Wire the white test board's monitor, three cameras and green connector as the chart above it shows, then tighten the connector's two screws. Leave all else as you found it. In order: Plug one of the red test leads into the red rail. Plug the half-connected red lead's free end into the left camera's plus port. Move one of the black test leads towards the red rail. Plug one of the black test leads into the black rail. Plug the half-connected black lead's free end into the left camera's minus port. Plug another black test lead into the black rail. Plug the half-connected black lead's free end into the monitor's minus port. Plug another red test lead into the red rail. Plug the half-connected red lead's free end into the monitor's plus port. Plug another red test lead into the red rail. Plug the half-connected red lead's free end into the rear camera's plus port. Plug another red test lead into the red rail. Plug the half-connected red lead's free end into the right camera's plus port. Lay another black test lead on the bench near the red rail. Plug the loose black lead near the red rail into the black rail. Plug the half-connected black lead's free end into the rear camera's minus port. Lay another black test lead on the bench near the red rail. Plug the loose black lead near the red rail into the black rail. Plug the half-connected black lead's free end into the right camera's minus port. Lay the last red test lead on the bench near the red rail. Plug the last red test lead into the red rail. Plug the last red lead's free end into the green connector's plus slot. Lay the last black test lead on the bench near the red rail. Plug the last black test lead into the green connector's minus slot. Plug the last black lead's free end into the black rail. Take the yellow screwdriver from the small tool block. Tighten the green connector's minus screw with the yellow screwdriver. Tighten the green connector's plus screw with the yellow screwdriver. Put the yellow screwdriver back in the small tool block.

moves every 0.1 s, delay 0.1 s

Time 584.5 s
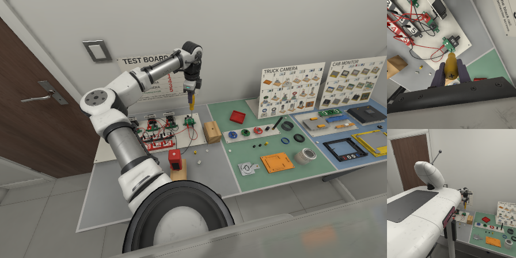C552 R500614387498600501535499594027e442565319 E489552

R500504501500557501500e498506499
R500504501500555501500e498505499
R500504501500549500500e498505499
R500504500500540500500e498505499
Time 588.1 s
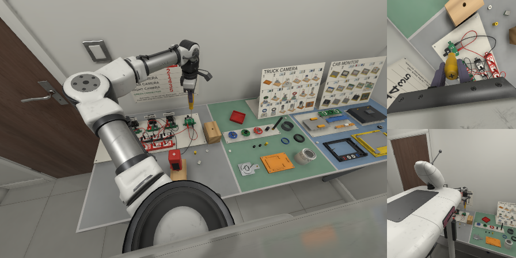C552 R500613386503600500495500400027e443552316 E489552

R500502501501477500500
R500505501
R500506500
R500506500500503500500
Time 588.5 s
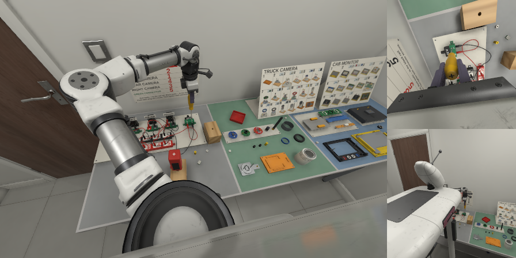C552 R500614387503600501523500403027e443550315 E489552

R500505500500516500500
R500505500500532500500e499508502
R500505500500546500500e499510503
R500505500500554500500e499512504
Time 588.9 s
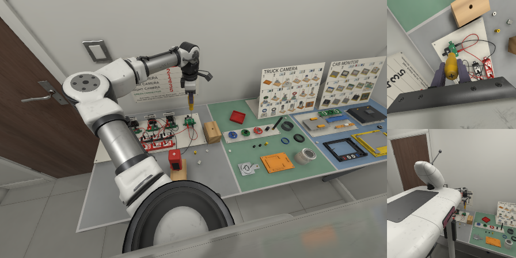C552 R500614387503600500491501400027e443552316 E489552

R500505500500556500500e499514504
R500505500500557500500e500513504
R500505500500557500500e500511503
R500505500500557500500e500510503
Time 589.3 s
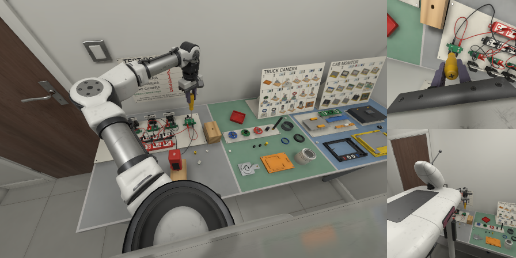C552 R500614386502600498420501441027e442557317 E489552

R500505500499557500500e500509502
R499505500499557500500e500509502
R499505500500557500500e499511502
R500505500500557500500e499508501
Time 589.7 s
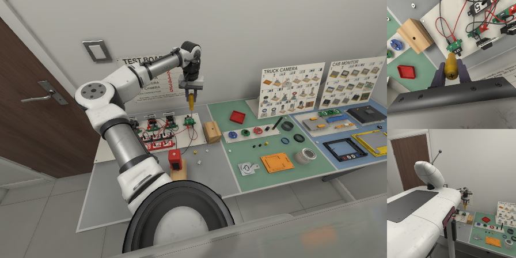C552 R500614386500600498402500521027e443559318 E489552

R500505500500557501500e500507502
R500505500500558501500e499508501
R499505500499558500500e499508501
R499505501499557500500e498509500
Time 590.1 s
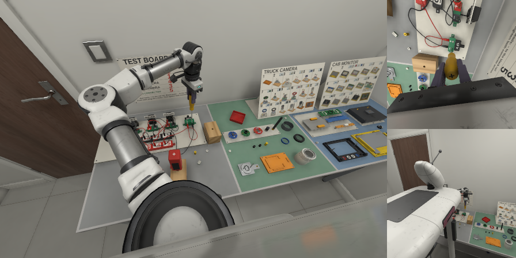C552 R500614386497600500452499588027e443562319 E489552

R500505501499557500500e498508500
R500505501500557500500e498507500
R500505500500557500500e497507499
R500505500500557500500e497508499
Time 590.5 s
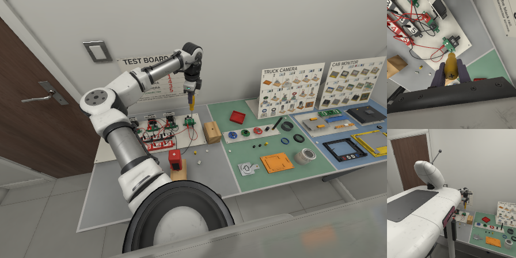C552 R500615387498600501534499594027e442565319 E489552

R500505500500557500500e497506498
R500505501500556500500e498506499
R500504501500550500500e498506499
R500504501500541500500
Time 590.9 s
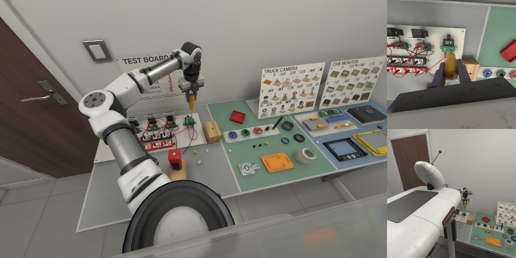C552 R500614387499600503592499538027e441566318 E489552

R500504500500524500500
hold
R500504500500502500500
hold
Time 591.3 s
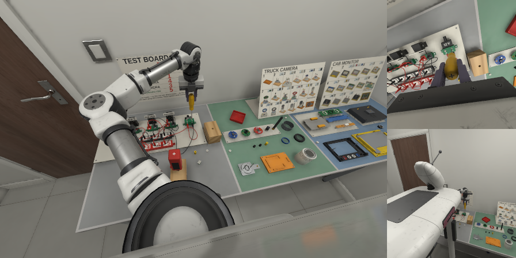C552 R500614387500600503599499510027e441567318 E489552

hold
R500502500500496500500
R500499500500493500500
R500496501500493500500
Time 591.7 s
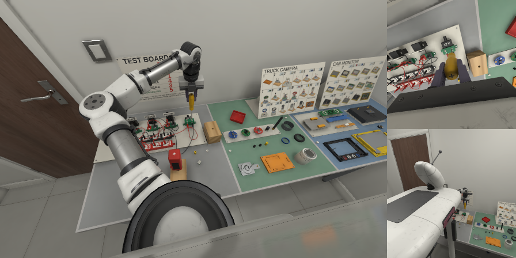C552 R500614387500600503599500514027e441567318 E489552

R500493500500492500500
R500495500500481500500
R500498500500468500500e501493500
R500500500500456500500
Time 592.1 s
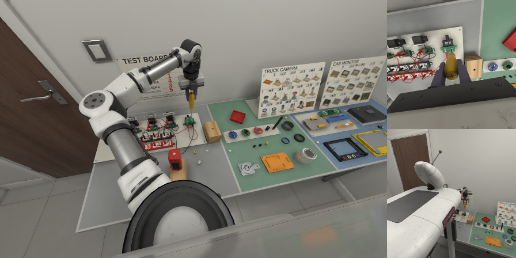C552 R500612387499600503593499537027e441566318 E489552

R500500499500449500500e502494501
R499500499500446500500
R499499500500445500500e503492501
R500500500500445500500
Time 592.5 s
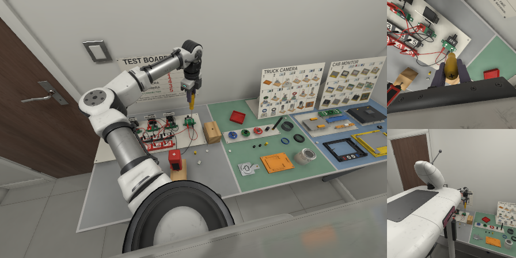C552 R500613386497600501541500591027e442565318 E489552

R500500499500445500500e502493500
R500500499500445499500
R500499500500445499500e501496500
R500500500500445500500
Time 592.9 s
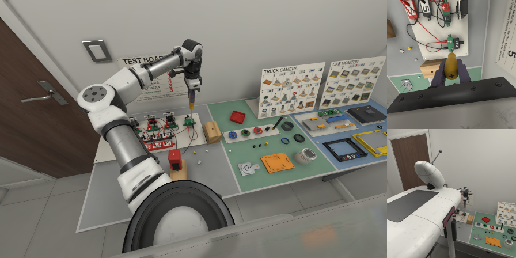C552 R500612386498600499460500592027e443562318 E489552

R500500499500445500500e501492499
R500500499500446500500
R500499500500446500500e500493498
R501500500500445499500
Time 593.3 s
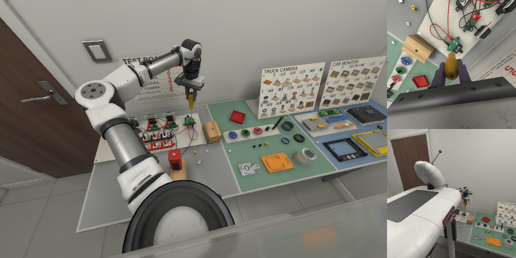C552 R500612386499600497403500523027e443559318 E489552

R501500500500445499500e499492497
R500500500500445500500
R500499500500445500500e500490497
R500500500500445500500
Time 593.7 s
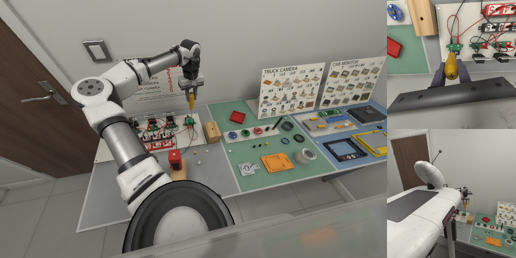C552 R500613386502600498412500452027e443556317 E489552

R500500500500445499500e500489496
R500500501500445499500
R500499501500446500500e501488496
R500499500500452500500
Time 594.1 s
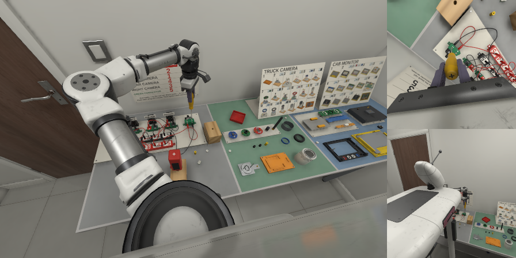C552 R500612386503600499476500403027e443552316 E489552

R501500500500461500500
R500503500500478500500e501495499
R500506500500493500500
R500507500
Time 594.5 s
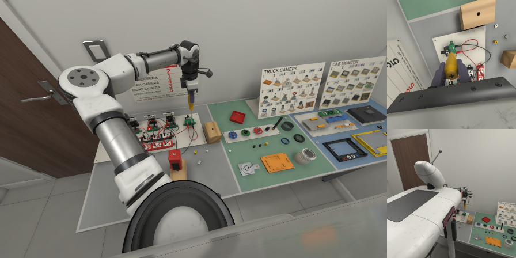C552 R500614386503600501523500403027e443548315 E489552

R500506500500502500500
R500505500500515500500
R500505500500531500500
R500505500500543500500e499510503
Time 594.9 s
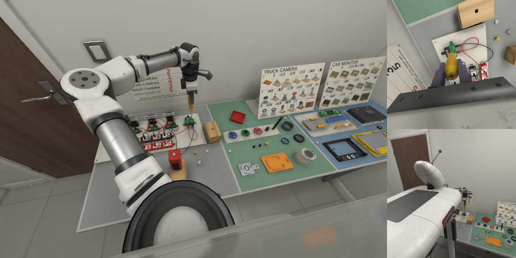C552 R500615387503600501508500400027e443550315 E489552

R500505500500550500500e499511503
R500505500500553500500e499512503
R500505500500553500500e499512503
R500505500500553500500e499512503
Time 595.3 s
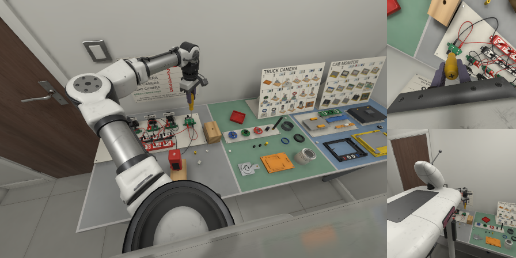C552 R500614387503600499439501421027e443553316 E489552

R500505500500554500500e500511504
R499505500500554500500e500509503
R499505500500554500500e499510502
R499505500500553500500e499510502
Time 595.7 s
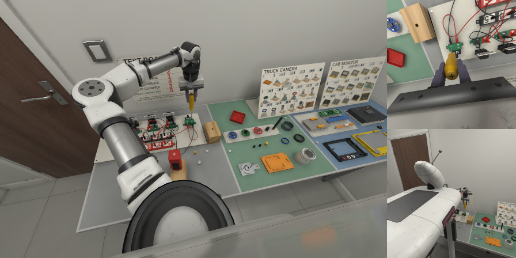C552 R500614386501600498401500489027e443557318 E489552

R500505500500553500500e500510503
R500505500499554501500e500509502
R500505500499554500500e500508502
R499505500499554500500e499507501
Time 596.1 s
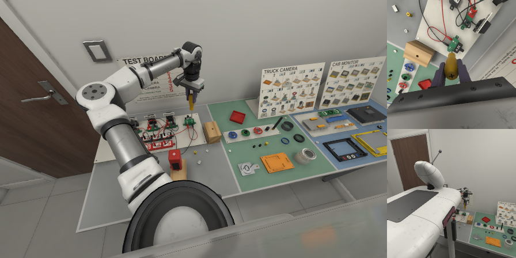C552 R500614386498600498423500563027e443560318 E489552

R499505500500552500500e498507500
R500505500500547500500e498507500
R500505501499539500500e499508501
R500505500499524500500e499505500
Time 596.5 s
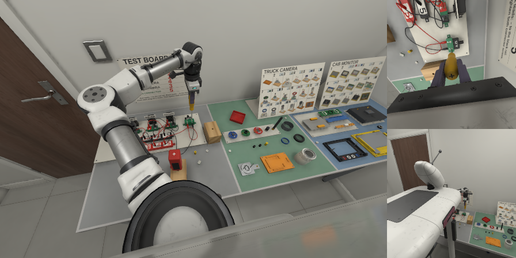C552 R500615387497600500483499599027e442562318 E489552

hold
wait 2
R500503500
R500501500500502500500
R500500500500499500500
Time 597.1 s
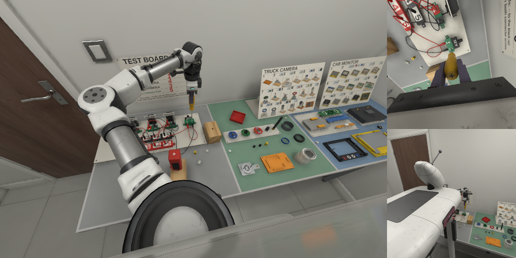C552 R500614387498600500494499600027e442563318 E489552

R500500500500496500500
R500500500500495500500
R500499500500495500500
R500497500
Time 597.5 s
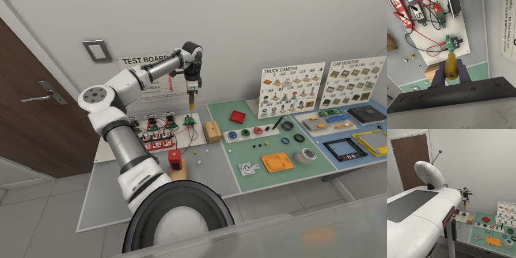C552 R500614386497600500487499599027e442563318 E489552

R500494500
R500493500
R500493500
hold
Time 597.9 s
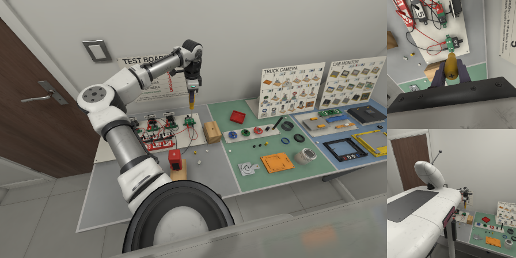C552 R500612386497600500486499599027e442562318 E489552

R500498500
hold
R500500500500499500500
hold
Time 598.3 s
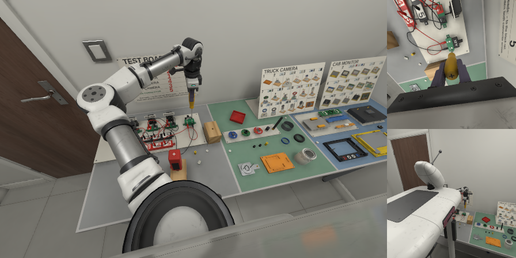C552 R500611386498600500486500599027e443561318 E489552

hold
R499497500500491500500
R498495500500480500500e501492499
R497496499500469500500e500491498
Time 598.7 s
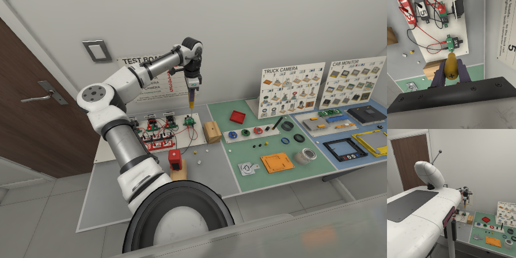C552 R500610386498600500475500597027e443561318 E489552

R497499499500460500500e499495498
R497501499500455500500
R496500499500454500500e499495498
R496500499500454500500e499492497
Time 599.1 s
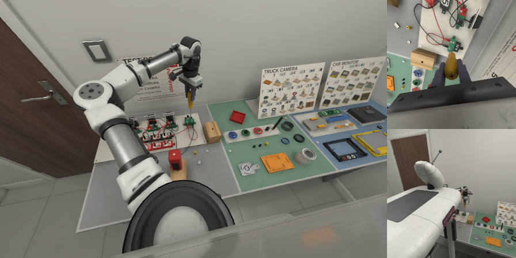C552 R498610386498600498424500565027e442559317 E489552

R497499499500454500500e499493497
R497500500500453499500
R496500500500453499500e498493496
R496500499500453500500e498490495
